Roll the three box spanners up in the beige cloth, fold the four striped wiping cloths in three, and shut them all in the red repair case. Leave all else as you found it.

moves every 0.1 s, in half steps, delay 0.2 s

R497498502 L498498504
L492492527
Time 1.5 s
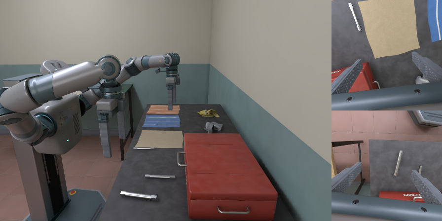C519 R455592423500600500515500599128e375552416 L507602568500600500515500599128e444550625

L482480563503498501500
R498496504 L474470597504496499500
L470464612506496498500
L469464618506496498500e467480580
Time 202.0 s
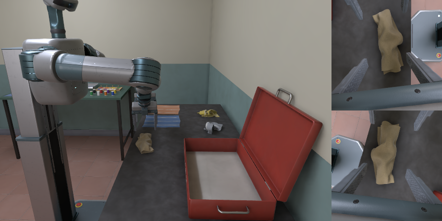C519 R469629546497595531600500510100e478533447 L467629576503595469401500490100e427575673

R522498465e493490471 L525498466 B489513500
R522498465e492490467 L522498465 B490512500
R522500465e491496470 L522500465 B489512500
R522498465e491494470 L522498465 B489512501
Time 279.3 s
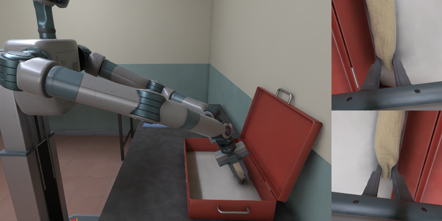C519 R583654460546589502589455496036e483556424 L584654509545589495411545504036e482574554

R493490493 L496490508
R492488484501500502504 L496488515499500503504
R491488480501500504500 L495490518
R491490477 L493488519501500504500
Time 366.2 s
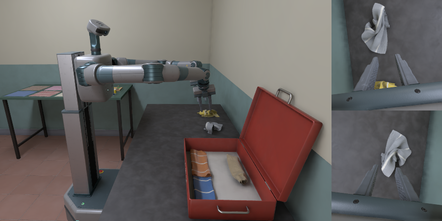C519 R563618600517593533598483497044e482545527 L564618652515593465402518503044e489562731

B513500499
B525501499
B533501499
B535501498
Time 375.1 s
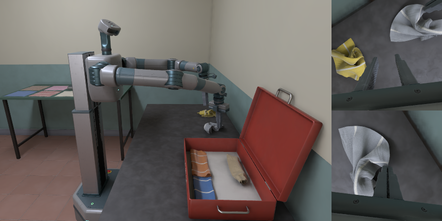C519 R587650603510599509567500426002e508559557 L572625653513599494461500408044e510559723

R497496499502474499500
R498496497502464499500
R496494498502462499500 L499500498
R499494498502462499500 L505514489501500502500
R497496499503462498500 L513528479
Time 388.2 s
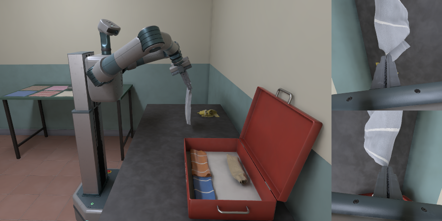C519 R537584601542590507591458495002e481506518 L539584650541591489409542504002e501534740

R439506503501500512500 L440506504502500511500
R416508504500500517500 L417508506501500516500
R410508503499500520500e492492498 L410508506503500519500
R410510503499500520500 L410508506503500519500
R411510505499500520500 L411510507503500519500e498494501
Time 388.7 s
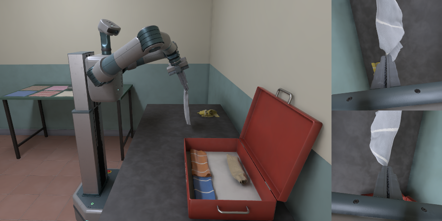C519 R527585602536593507593464495002e480505517 L530585650536593490407536504002e500533741

R411510505499502520500 L411510507502500521500e497492502
R410510506499502520500 L411510507502500521500
R414510505501500519500 L414508505502500521500
R420508503501500519500 L418508505503500519500
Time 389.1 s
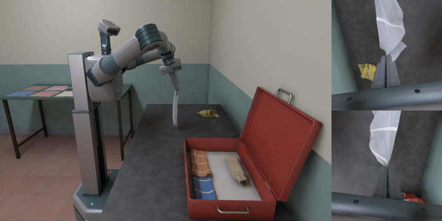C519 R512587602526596506597475495002e478503517 L515587651525596491403526505002e500532741

R425508503501500519500 L423508504503500519500
R425508503501500519500e500500500 L426508504502500521500
R424510506501500519500 L426508504501500519500
R427510506501500519500 L428510505501500519500
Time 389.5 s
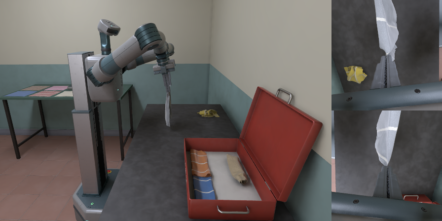C519 R499588603515599506599485495002e478503517 L501588652515599493401515505002e500532740

R445518504501500516500 L445518504501502516500
R465526502502500513500 L465526502502500513500
R481534501502500511500 L481532501501500512500
R493536500501500509500 L490536500501500509500
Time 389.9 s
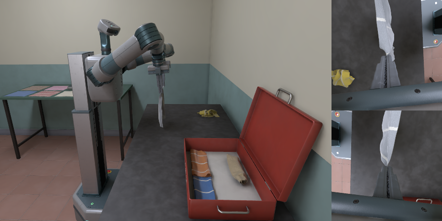C519 R488591603506600507600495495002e479505517 L491591652505600493400505505002e501533740

R510542500e519528504 L509542499
R530548499e523534506 L528550498499500503500
R544554497e525540505 L545554499
R551558497e527546504 L552558498
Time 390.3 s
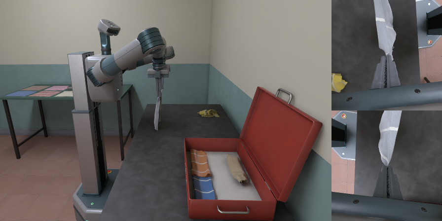C519 R488598604501600507600500495002e482509517 L491597652500600494400500505002e502539740

R555558496501500502500e526550502 L557558498500500500500
R557560495499500503500e527550504 L558560497500500500500
R560560496499500503500e527550508 L560560496499500503500
R562562495499500503500 L560562496
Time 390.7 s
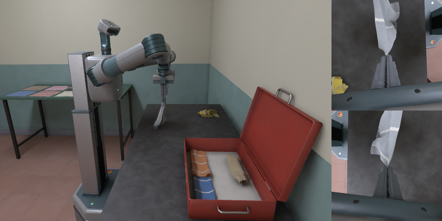C519 R497608603500600507600501495002e486517518 L500608652498600493400499505002e502547741

R563562496 L561562497499500503500e504536495
R563562496501500502500 L561562497499500503500e508534490
R564562495501500504500 L567560496499500503500
R570560496501500504500 L569560494501500504500
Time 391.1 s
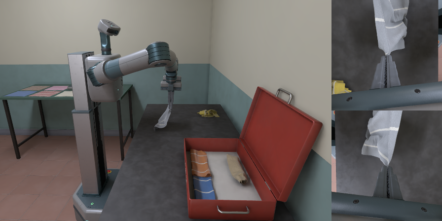C519 R508619603497600507600503495002e491526520 L510619651496600493400497505002e503554740

R574560496502500506500 L574562496501500504500
R576562494502500506500e527552525 L575562497502500506500
R576562494500500507500 L575562497500500507500
R576560494499500506500 L574560496500500507500
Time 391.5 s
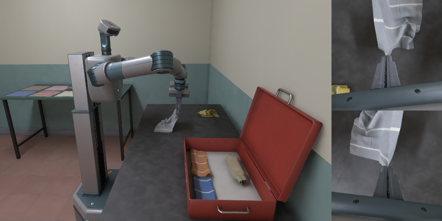C519 R520629602493599508600507495002e495535523 L523629651493600494400493505002e505561736

R574556496500500507500 L576556494500500507500
R576550494500500507500 L576550494500500507500
R576546494501500509500 L576546494501500509500
R576544494501500509500 L576544494501500509500
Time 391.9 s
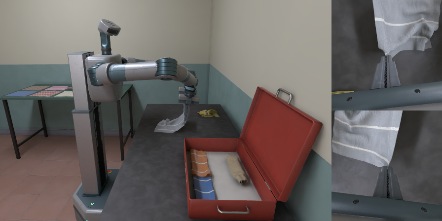C519 R535641601487599508599513495002e500544529 L538641650486599494401487505002e507566729

R574544496501500509500 L576544494501500509500
R570542496501500509500 L572540495501500509500
R549528498 L548528496
R523514499499500503500
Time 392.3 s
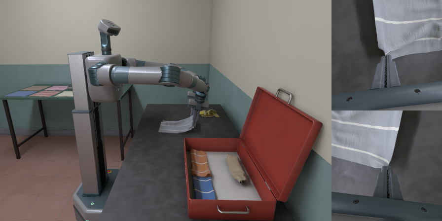C519 R548649600481598508598520495002e504554538 L551649649480598494402480505002e510571718

hold
hold
hold
L500498500
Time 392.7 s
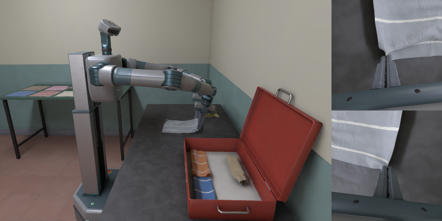C519 R551651600479597508598521495002e505556541 L554651649479598495402479505002e511572715

hold
R500498500
R502498499
hold
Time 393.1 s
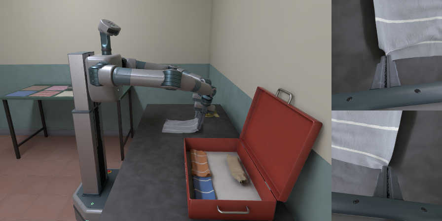C519 R552651600479598508598521495002e505556541 L554651649479598495402479505002e511572715

hold
hold
hold
R502506499 L501506502499500503500
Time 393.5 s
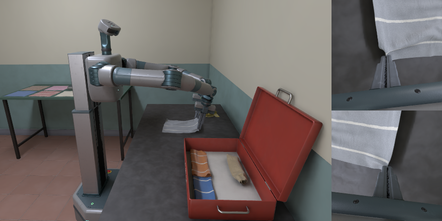C519 R552651600479598508598521495002e505557542 L554651649479598495402479505002e511572715

R506514498498500501500 L506514501
R508522497498500504500 L508522502502500503500
R508524497 L510522500502500503500
R508522497498500504500 L508522502502500503500
R509520499499500503507 L508520502502500503510
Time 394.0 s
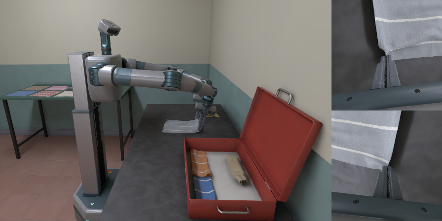C519 R553653600478597507597522495002e505560544 L556653649477597495403478505002e511574712

R508514497 L506514501501500502506
R504508499498500501506 L506508501
R503500501 L503502501502500499506
R503498501 L503500501502500499509
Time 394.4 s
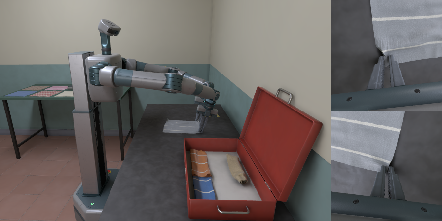C519 R555657599476597507597524495014e506563547 L557657650475597496403476505007e511576709

R509498499499500496500 L510498500499500496500
R517498496500500493503 L517498500500500493500
R523498494499500488500 L523498501499500488500
R524498493499500488500 L523498501499500488500
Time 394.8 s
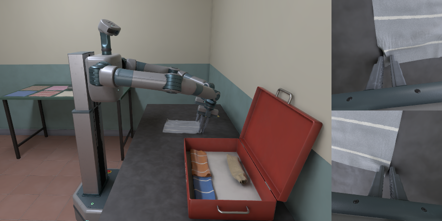C519 R557657599478597506597523495017e506563548 L559657650477597496403477505016e511575708

R524498493501500487500 L523496501499500488500
R521492495499500488512 L521492503499500488513
R511466498497500485500 L512466504500500486500
R499436503496500483511e496444476 L502438506500500483519
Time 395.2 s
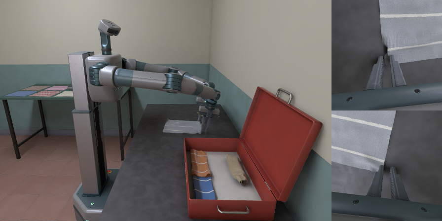C519 R561657599483598506598517495028e506562547 L563657650483598496402483505016e512575709

R492414506498500482500e490424468 L491414508502500482500
R483406507498500482504e489420469 L483406507502500482504
R455416509497500488500e484432462 L457416508501500487500
R428426508498500494504e480436456 L429426509500500493504
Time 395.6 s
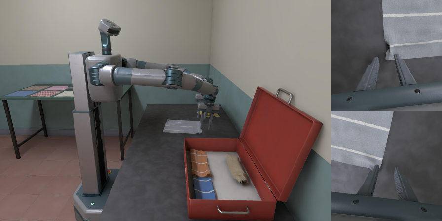C519 R562647599493600505600507495044e505550542 L564647651493600496400493505044e511567717

R406436511501500497500 L406436511
R397440509501500497504 L396440510499500498504
R394440511 L394440511
R394440511499500498504 L394442511500500500505
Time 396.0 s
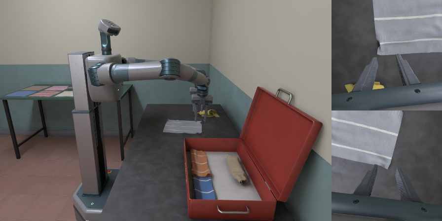C519 R550635600499600504600502495052e500538533 L552635652498600497400498505052e508560728

R394440511 L394440511500500500500
R400444510500500500500e484472484 L400444510e485466535
R430460507e484466487 L430460507500500500500
R461480503e492482496 L462478504
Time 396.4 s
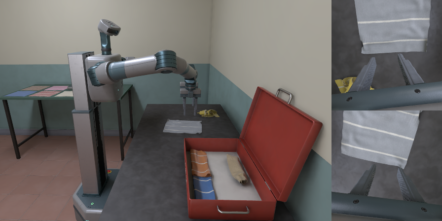C519 R533625602501600503600499495055e496529527 L535625654500600496400500505057e505555737

L486494500
hold
hold
L497498499
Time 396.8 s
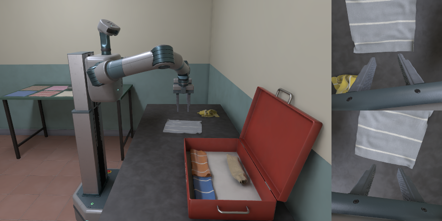C519 R526621603500600504600500495055e494526526 L528621655500600496400500505057e504553738

hold
hold
R496496501
hold
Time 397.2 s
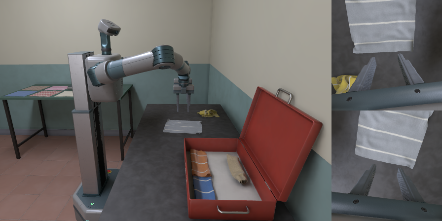C519 R526621603500600504600500495055e494526526 L528621655500600496400500505057e504553738

hold
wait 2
R492512503 L482530502500504500500
R485524503500502500500 L465562505502506499500
R479536505500504500500 L450590508502510499500
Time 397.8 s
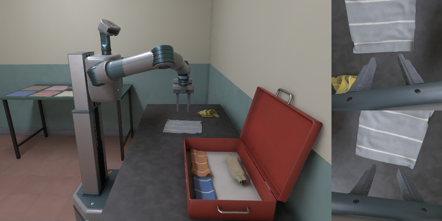C519 R525621603500600504600500495055e494526526 L528622655500600496400500505057e504554738

R479538505499504498500 L447594507500510500500
R479538505500504500500 L445596508500510500500
R479538505500504500500 L448592506500508500500
R479538505500506500500 L457578505
